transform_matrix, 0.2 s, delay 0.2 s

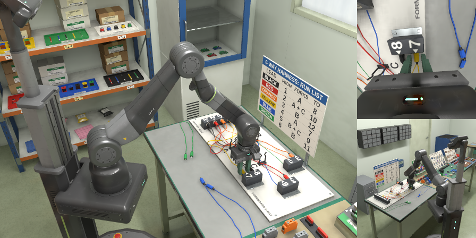R 571 201 56, 0 -1 -100, -82 -57 0, 25. Base. Camera 559 -887 1054, -19 80 -56, 98 21 -4
matrix: 0.568 -0.823 0.002 0.571 -0.823 -0.568 -0.005 0.201 0.005 0.002 -1.000 0.056; gripper: 0.025
base: 0.000 0.000 0.000

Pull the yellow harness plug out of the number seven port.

matrix: 0.568 -0.823 0.001 0.571 -0.823 -0.568 -0.007 0.201 0.006 0.003 -1.000 0.050; gripper: 0.000
